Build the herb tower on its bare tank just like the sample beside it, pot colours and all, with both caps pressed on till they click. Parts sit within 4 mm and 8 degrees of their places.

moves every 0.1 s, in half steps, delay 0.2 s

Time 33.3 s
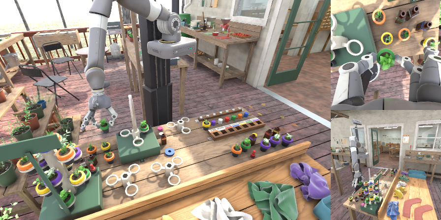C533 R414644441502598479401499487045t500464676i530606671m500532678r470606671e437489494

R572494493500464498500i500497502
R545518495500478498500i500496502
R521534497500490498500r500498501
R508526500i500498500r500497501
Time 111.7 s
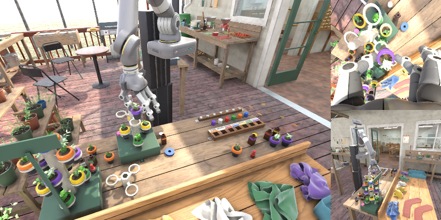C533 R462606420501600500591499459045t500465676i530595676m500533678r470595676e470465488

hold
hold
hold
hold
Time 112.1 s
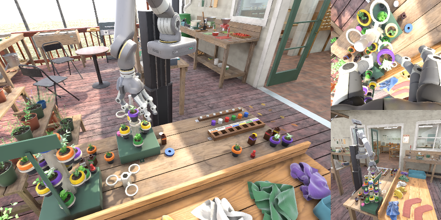C533 R459610421500600500593500463045t500465676i530595676m500533678r470595676e467468488

R501516502
R501532504
R501538504
R500536502
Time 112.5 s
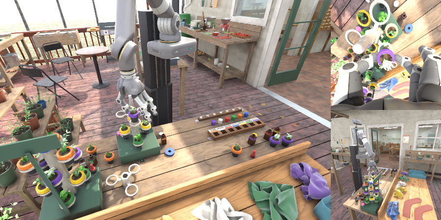C533 R459612422500600500593500463045t500465676i530595676m500533678r470595676e467468487

R500532500
R500526500t500507498m500489497
R500516500t500502499m500496499
Rt500499500m500501500
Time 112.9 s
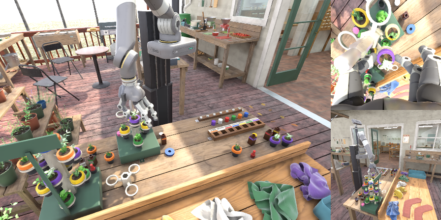C533 R459620422500600500593500463045t500465676i530595676m500533678r470595676e465473483

R501502502t500498500m500502500
Rt500497500m500503500
Rt500496500m500504500
Rt500492500i500514493m500508500r500514493
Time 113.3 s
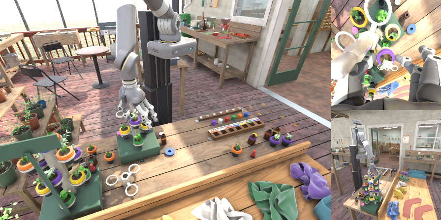C533 R459621422500600500593500463049t500463676i530595676m500535678r470595676e465474482

Rt500494500i500520489m500506500r500520489
Ri500522486r500522486
Ri500515489r500516489
R500500502i500511491m500501500r500511491
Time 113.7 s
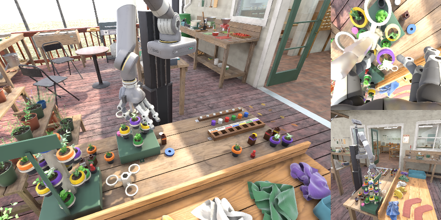C533 R459621422500600500593500463061t500457675i530610669m500541678r470609669e465474482

Rr500507494
Ri500504496
Ri500502498r500505496
Ri500502499
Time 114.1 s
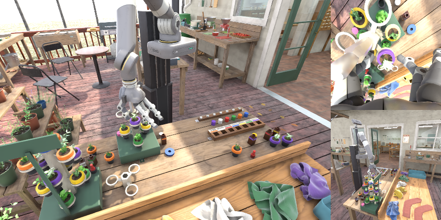C533 R459621422500600500593500463063t500456675i530623658m500542678r470620661e465474482

R502486500
R502464500
R502446500
R504438499500498500500
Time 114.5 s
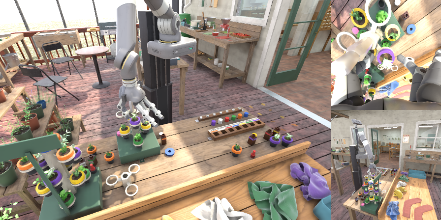C533 R460619422500600500593500463063t500456675i530625656m500542678r470623659e465473483

R526444494500492500500
R559460488498484501500
R591478482495478503500
R613492479493472502500
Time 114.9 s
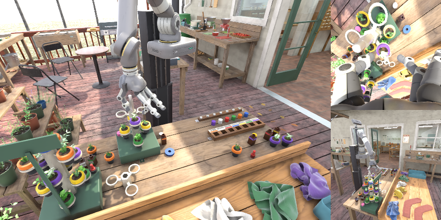C533 R464607421500600499595500468063t500456675i530625657m500542678r470623658e468466489

R624504482493470502500
R629514487492472500500e546500481
R630520494492472500500e546504481
R626522499492474500500e555504479
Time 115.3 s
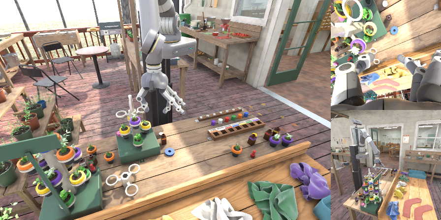C533 R489606417499600493599501488063t500456675i530625657m500542678r470623658e479463487

R627526503490474499500
R626528507490476498500
R625530511492478498500
R623532512490478498500
